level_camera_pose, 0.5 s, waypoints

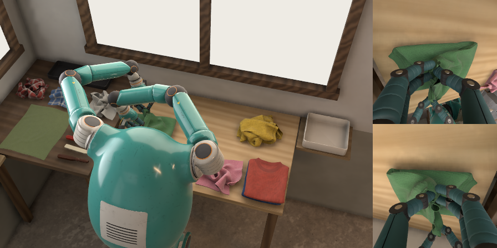R -266 1573 1366, 30 95 11, -92 26 31, 0, tips 0 -8 143, 12 8 144, -12 8 145. L -230 1571 1480, 25 92 -29, 91 -32 -25, 0, tips 0 6 142, 12 -7 144, -12 -8 144. Base. Camera 2407, -2 75 66, 100 2 0
R433893591530595511408526531000t500500500i500500500m500500500 L442893620525592471591468475000t500500500i500500500m500500500 B500500500

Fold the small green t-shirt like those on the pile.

R430900592533594511409529531000t500517491i500488494m500486494 L438899621528591469590464476000t500486492i500512494m500512495
